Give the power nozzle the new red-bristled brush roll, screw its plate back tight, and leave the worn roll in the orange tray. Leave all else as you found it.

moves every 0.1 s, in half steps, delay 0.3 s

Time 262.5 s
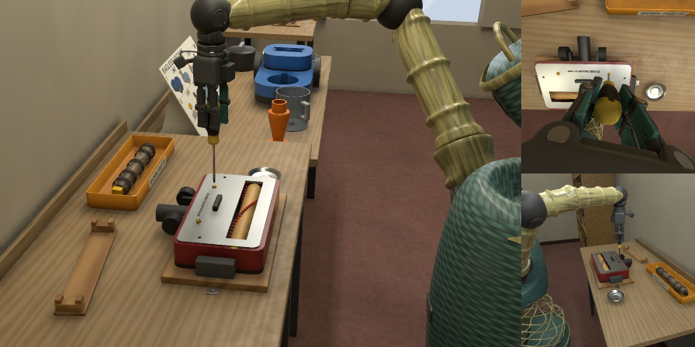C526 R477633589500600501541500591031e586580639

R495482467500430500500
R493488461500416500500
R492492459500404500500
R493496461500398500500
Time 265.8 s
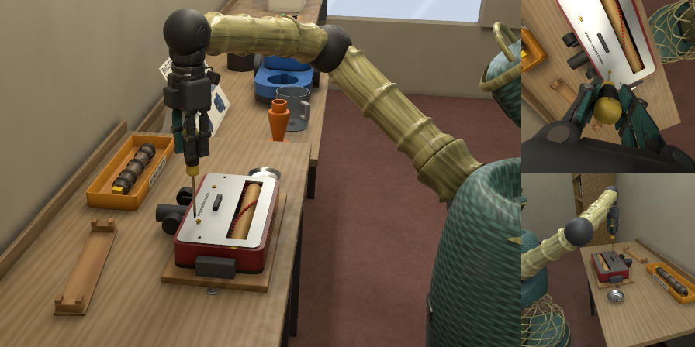C526 R470634548500600500558500418031e546607635

hold
hold
R500508500500526500500
R500508500500556500500
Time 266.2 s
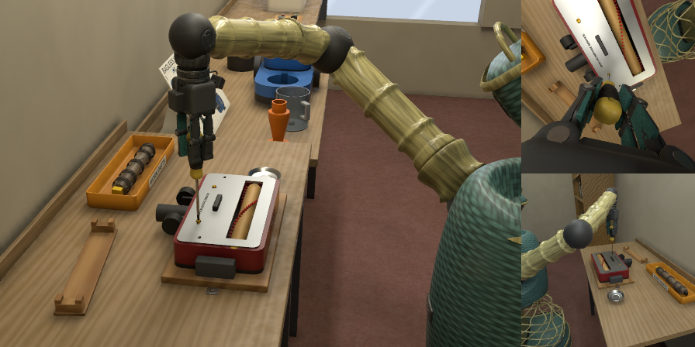C526 R470636548499600500558500418031e547608636

R500508500500582498500
R500508500500598498500
R502508500502604498500
R502508498502606498500
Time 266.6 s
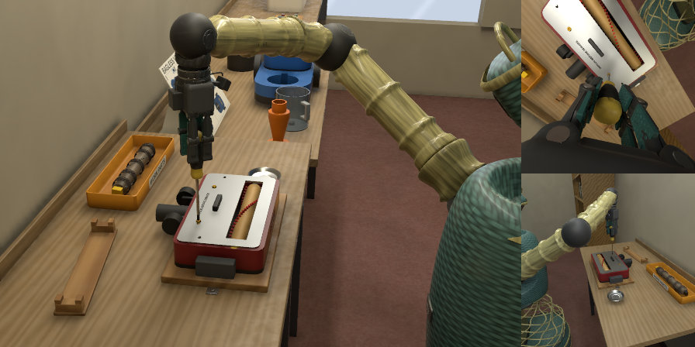C526 R471636549500600500515500401031e549604635

R500508498500608498500
R500508498500610498500
R502508498500612498500
R502508496502612498500
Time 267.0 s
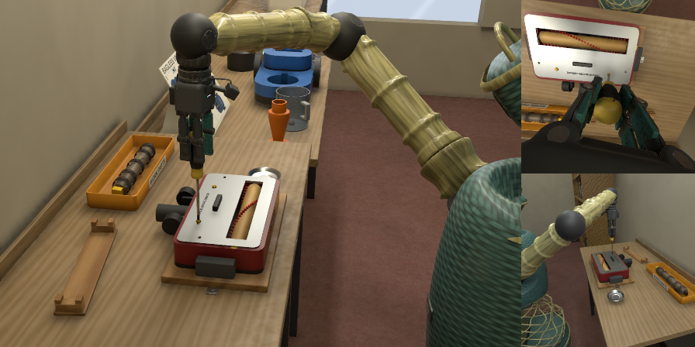C526 R471636549499600500448500414031e554597633

R500508498500610498500
R500508498500612498500
R500508498500612498500
R500508496502612498500
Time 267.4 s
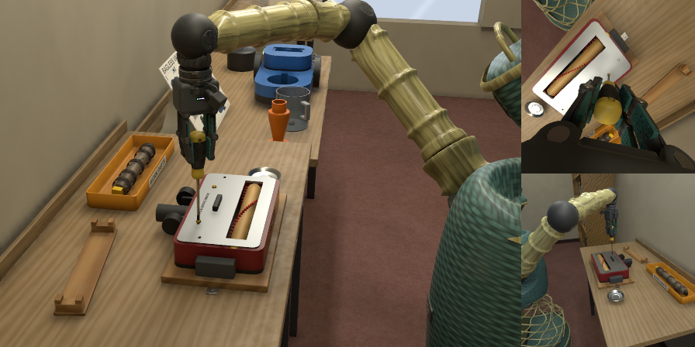C526 R471636548499600500402499480031e559588629

R498508496502612498500
R498510496502610498500
R498510498500612498500
R498510498500612498500e530450450
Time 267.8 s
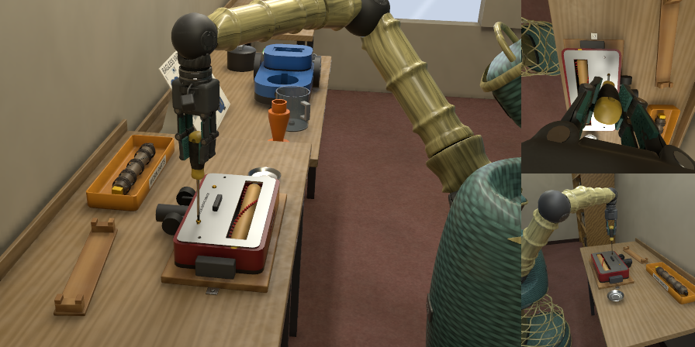C526 R471636548499600500419500559031e565579623

R498510498500612498500
R498510498502612498500
R498510498502612498500
R498510500500612498500
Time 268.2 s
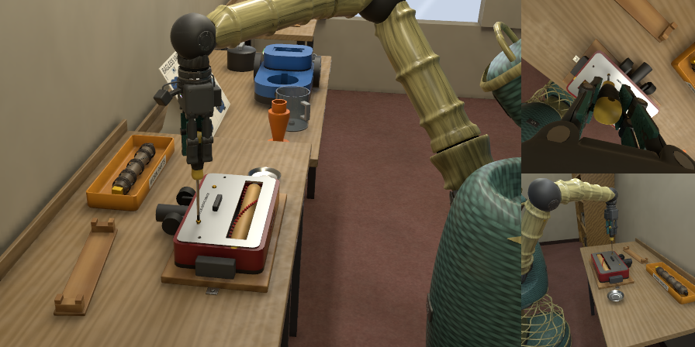C526 R471636548499600500500500600031e572568613

R498510500500612498500
R498510500502612498500e527456416
R498510500502612498500e526458408
R498510500502608498500e524464408
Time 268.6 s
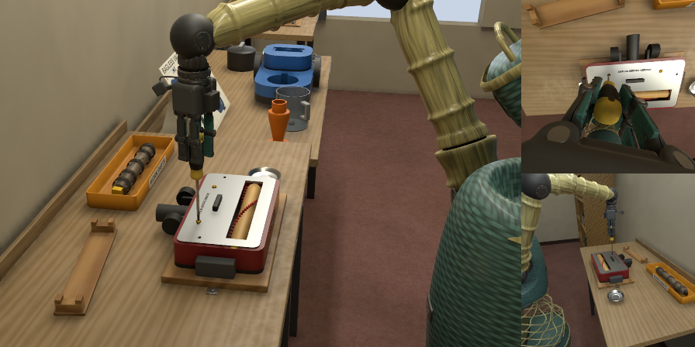C526 R471636548499600499574501567031e578559600

R498510500502574498500
R498510500502532498500
hold
R500510502
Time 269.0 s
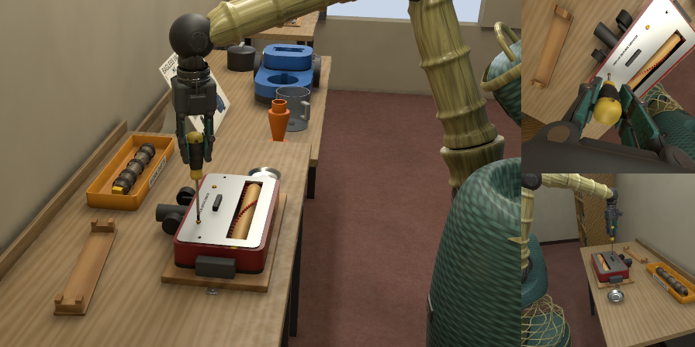C526 R471635548500600500599501513031e583552583

hold
R500500500
R502490500502498500500e499504516
R502486500502474500500e490516551
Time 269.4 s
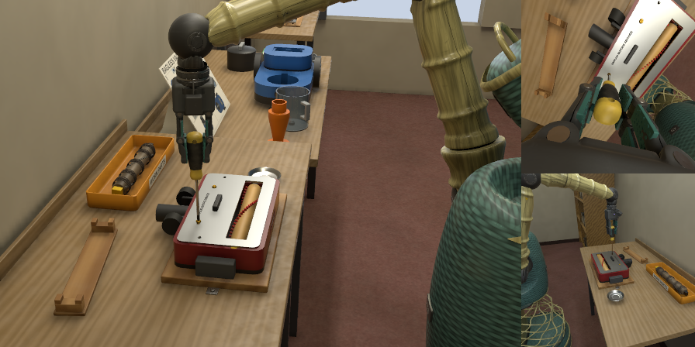C526 R471635548500600499600500509031e583552582

R502490500500446500500e482524569
R500498500498430500500e478528564
R500500498500414500500
R502498496500400500500
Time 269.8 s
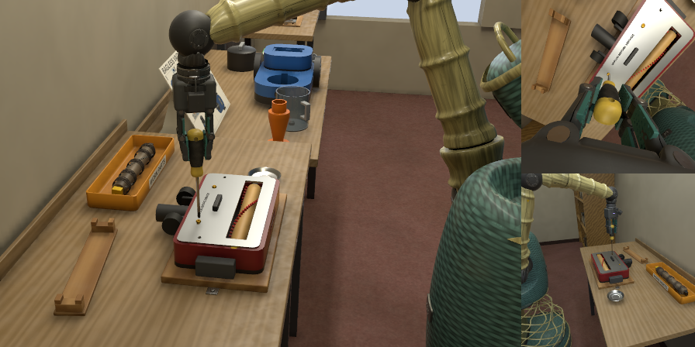C526 R471634548500600500593500535031e581555591

R502498498498390500500
R502500500498386500500
R502500500500388500500e469546560
R502500498500388500500
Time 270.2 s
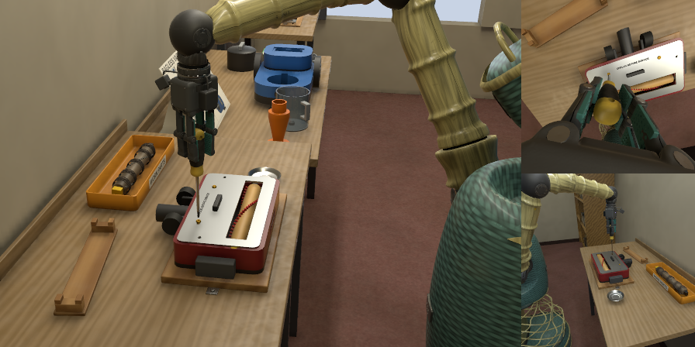C526 R471634548500600500542500591031e575563606

R502500500500386500500
R502502502500386500500
R502500502498386500500e471546538
R502498500500386500500
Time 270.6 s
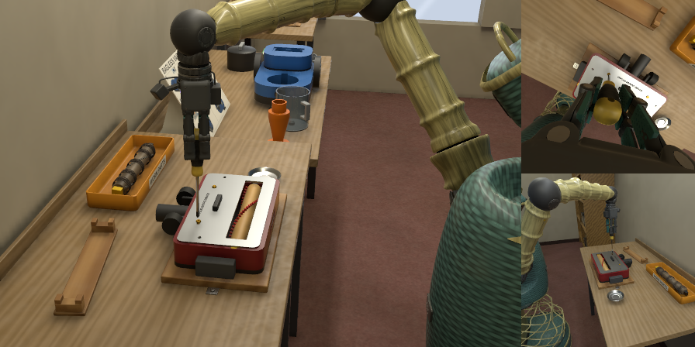C526 R471634548499600500459499591031e568574618

R500500500500394500500
R500500502500406500500e482526517
R500500500500410500500
R500498498500402500500
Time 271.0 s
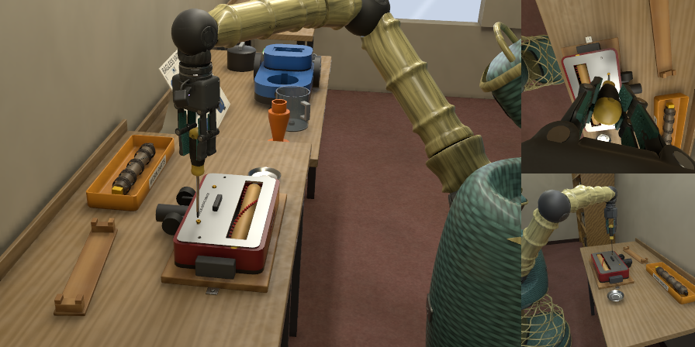C526 R471634548499600500406499533031e562583626

R498500502500396500500
R498502504500394500500
R500500500500392500500
R498498498500390500500
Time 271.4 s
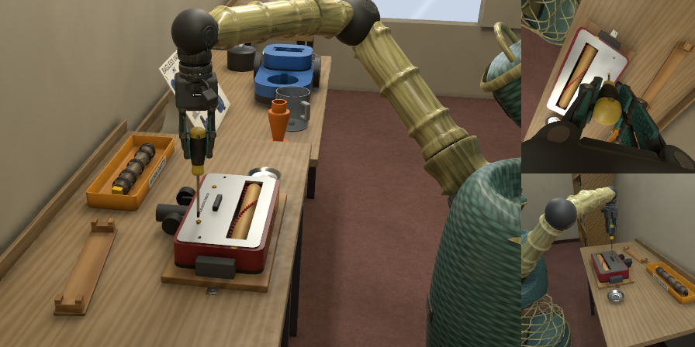C526 R471634549499600500405499469031e558590630

R496500498500392500500
R498502500500392500500
R498504498500392500500
R498508498500424500500
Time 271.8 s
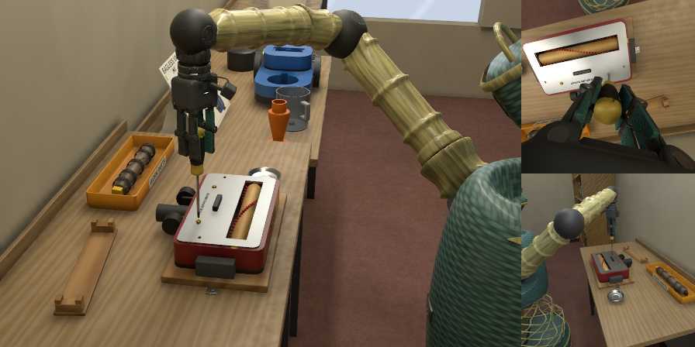C526 R471634549500600500457500410031e552599634

R500512498500470500500
R502510500500512500500
R502504500500546500500
R502502498500574498500
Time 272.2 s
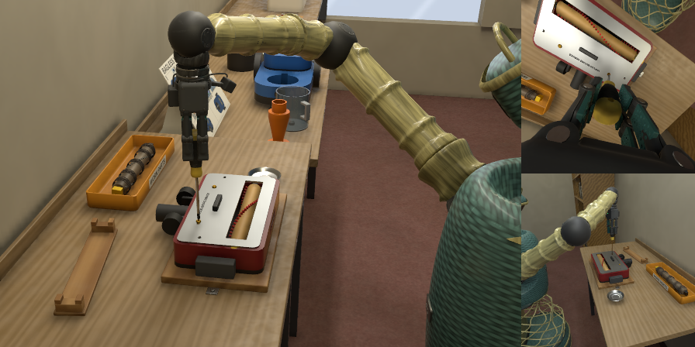C526 R470636549500600500510500401031e549605635

R502502498500594498500
R504502498500606498500
R504500498500608500500
R502500498500608500500
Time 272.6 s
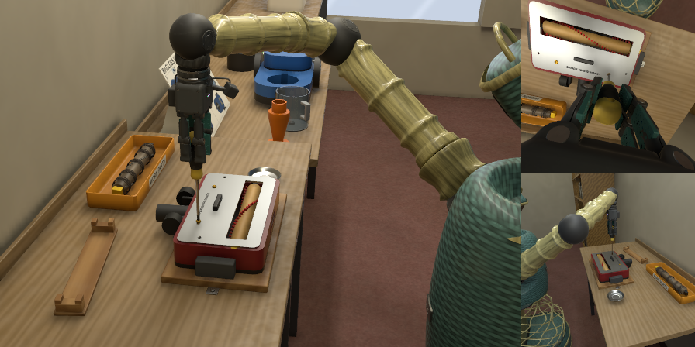C526 R471636549500600500452500413031e552600634

R500500496500608498500
R502500496500608498500
R502500496500608500500
R502500498500604500500e521468484
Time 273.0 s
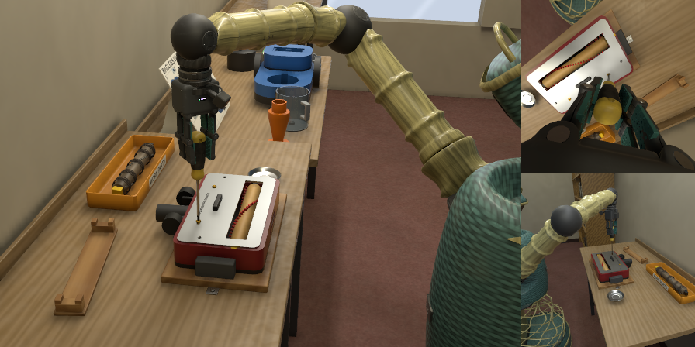C526 R471636549500600500403500475031e557592631

R500500498500594500500
R500500498500594498500
R500500496500600500500
R500502496502604500500
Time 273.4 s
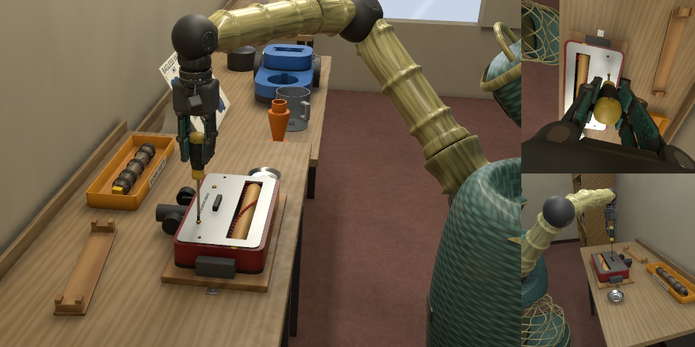C526 R471636548500600500409500541031e562584627

R498502496502608498500
R498502498500608498500
R498502498500608500500
R500502498502608500500
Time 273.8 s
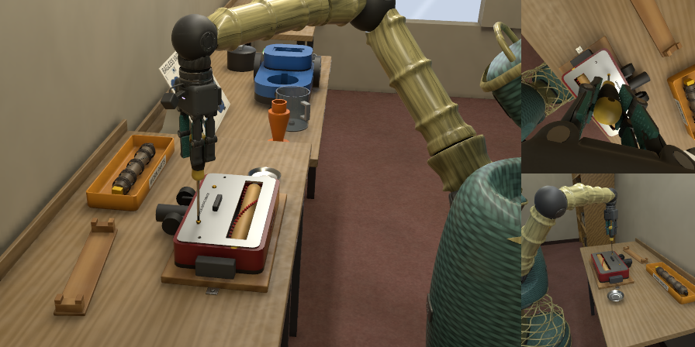C526 R471636548500600500464500593031e567575620

R498502498502606498500
R498502498502606498500
R498502498502608498500
R498502500502608500500e529454424
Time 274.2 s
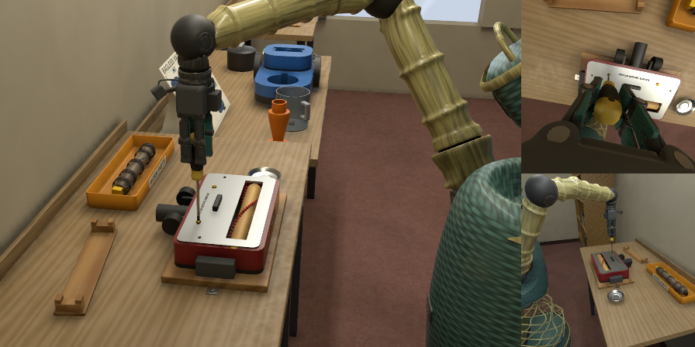C526 R471636548500600500552501586031e573566609

R498502500502608500500
R498502500502592500500
R500502500502548500500
R500502500
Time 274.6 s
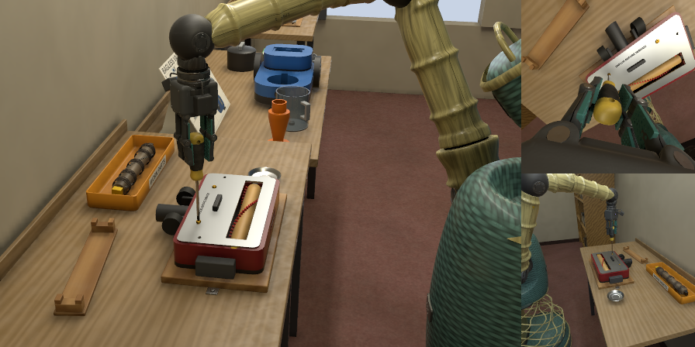C526 R471636548500600499595501530031e579556594

hold
hold
R500494500
R500488500502494498500e492510519
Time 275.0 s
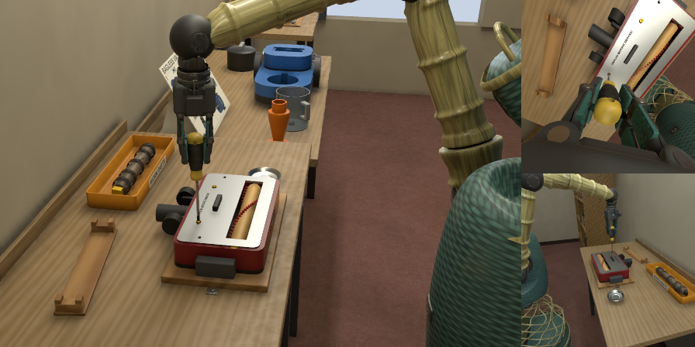C526 R471636548499600499600501509031e581554590

R500488500502466500500e481524553
R500496500500436500500
R500498498498420500500
R502498496500406500500
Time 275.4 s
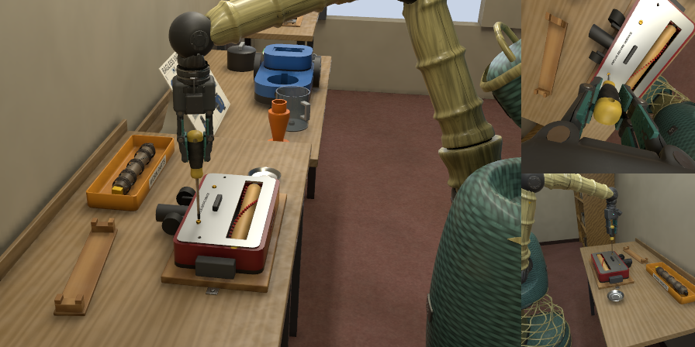C526 R471634548500600501598500519031e579557595

R502498498500392500500
R502500500498388500500
R502500500498386500500
R502500500500386500500
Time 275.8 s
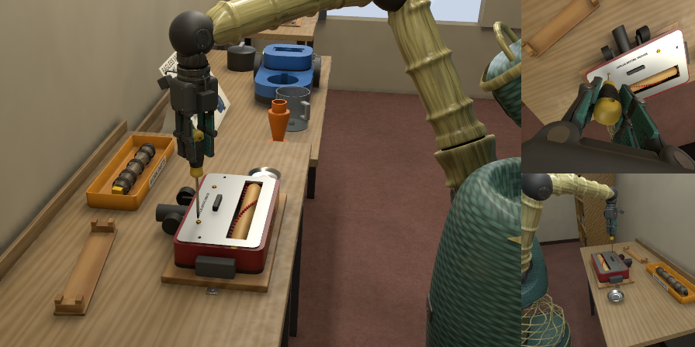C526 R471634548499600501563500578031e574565608

R502500500500386500500
R502500500500386500500
R502500500500390500500e473542532
R502500500500398500500
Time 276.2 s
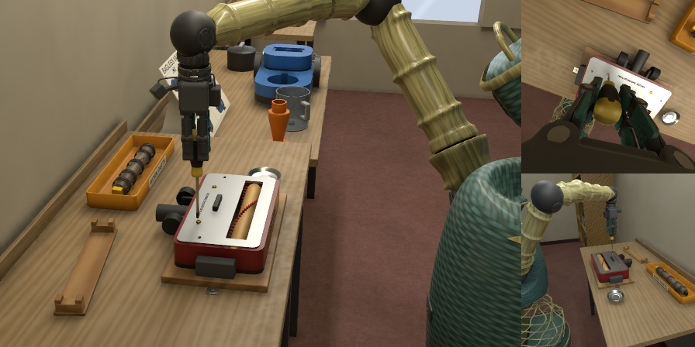C526 R471634548499600500482500598031e567576620

R502498500500408500500e486524517
R500500502500408500500
R500500500500398500500
R498500502500394500500
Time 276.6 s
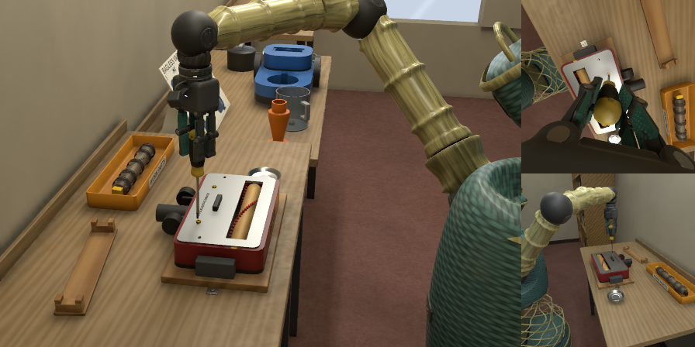C526 R472634548499600500414499551031e562584627

R498500502500392500500
R500498500500392500500
R500500500500392500500
R498500500500392500500
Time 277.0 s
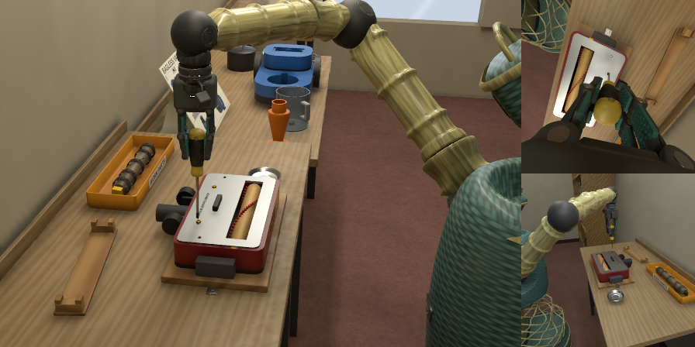C526 R471634549499600500401499483031e557592631

R498500500500392500500
R498500498500390500500
R498502498500392500500
R498504500500400500500
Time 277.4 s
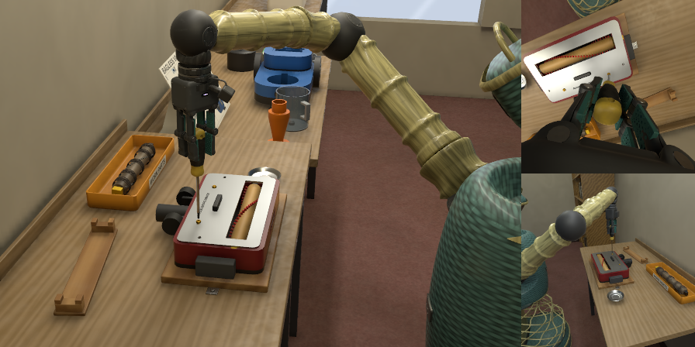C526 R471634549500600500454500411031e551601634

R498508500500436500500
R500512498500482500500
R502508498500524500500
R502504498502554500500
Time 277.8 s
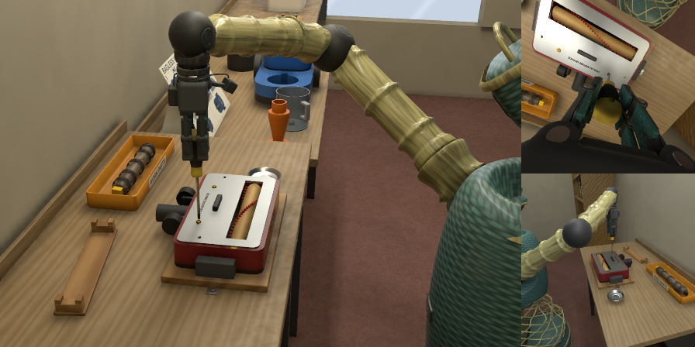C526 R470635549500600500509500400031e547607636

R502502498500582498500
R502502498500600498500
R502502500500606498500
R502502498500606500500
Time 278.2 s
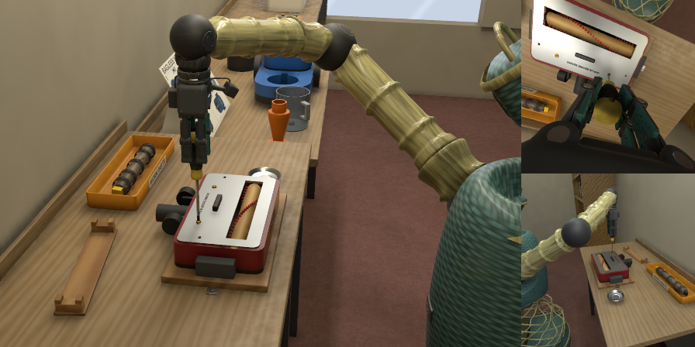C526 R471636549499600500464500407031e549604635

R502502498500608500500
R502502496500608500500
R502502496500608498500
R500502496500608498500
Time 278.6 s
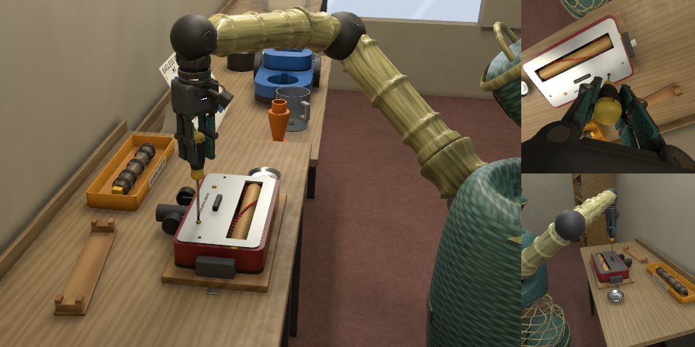C526 R471636549499600500408500462031e554596633

R500502498500602500500
R500502498500594500500
R500502496500594500500e515474485
R500502496500602498500
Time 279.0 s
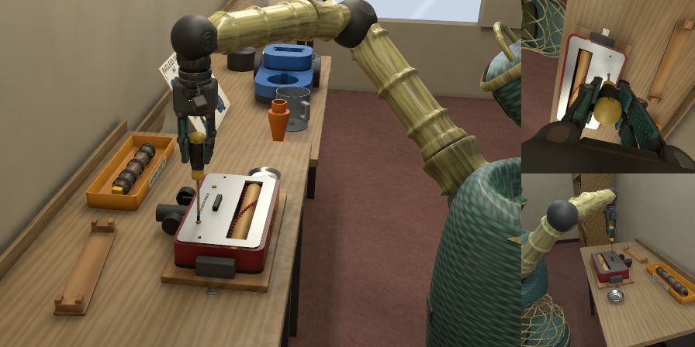C526 R471636548500600500405500530031e560588629

R498504498500606498500
R500504496500606500500
R498504496502608500500
R498504498502608498500
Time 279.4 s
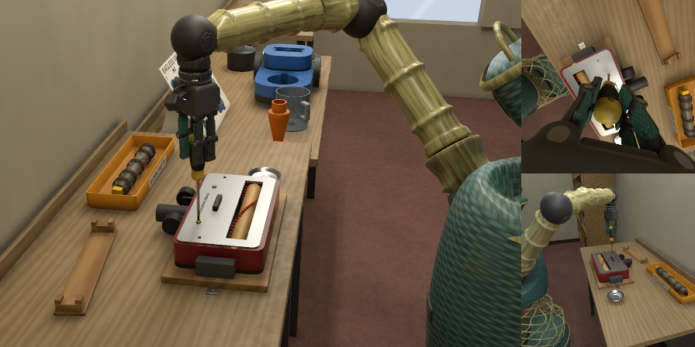C526 R471636548500600500460500592031e564580624

R498504498500608498500
R498504498500608500500
R498504498502608498500
R498504498502608498500
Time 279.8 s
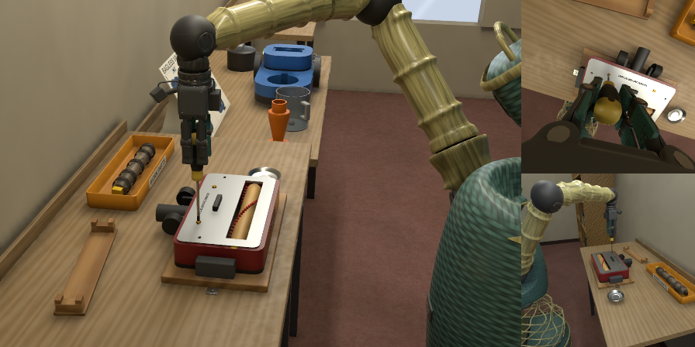C526 R471636548500600500530500595031e570571615

R498504500502608498500
R498504500502608500500
R498504500502580500500
R500504498502534500500
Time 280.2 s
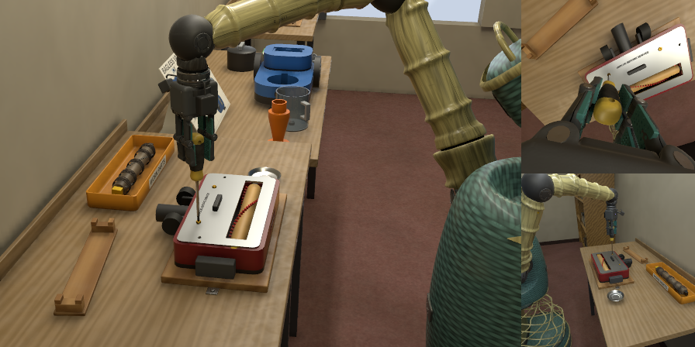C526 R471636548500600499594501534031e576561603

R500504500502508500500
hold
hold
R500498498
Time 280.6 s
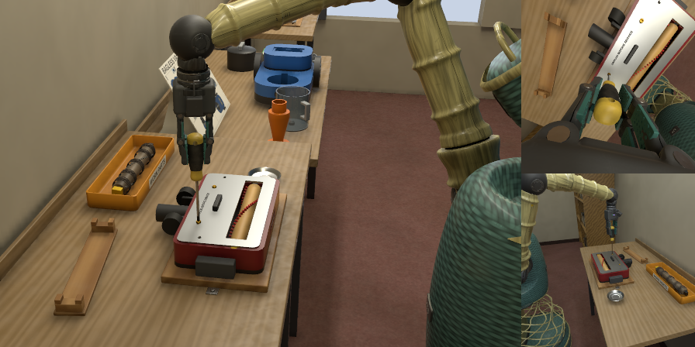C526 R471636548499600499600501508031e579557596

R500490500e495506508
R500488500502476500500e482524541
R500492498500442500500e473536560
R500498500498420500500
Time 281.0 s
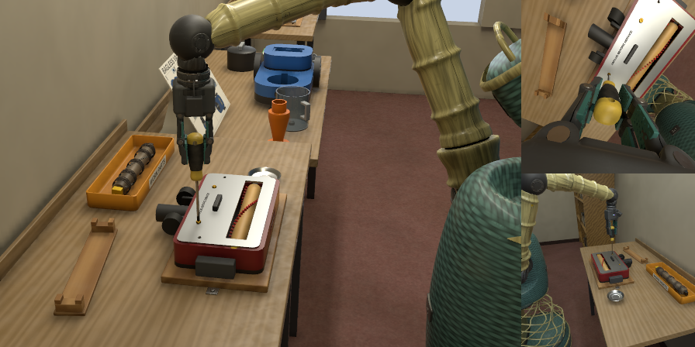C526 R471635548499600500599501511031e579558597

R502500498498406500500
R504498496500392500500
R502498498500388500500
R502500500500386500500
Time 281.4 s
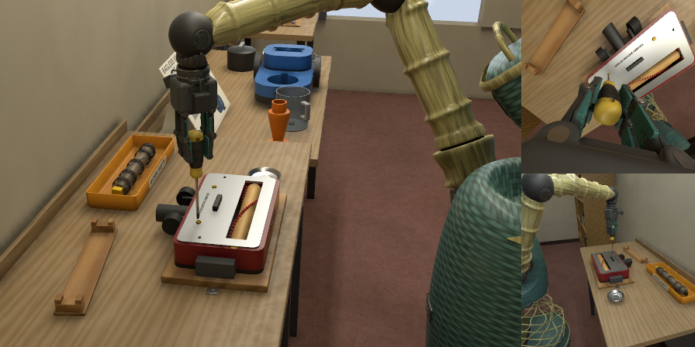C526 R471635548499600500580501560031e573566610

R502500500500386500500
R502500500500388500500
R502500500500396500500
R502500500500408498500
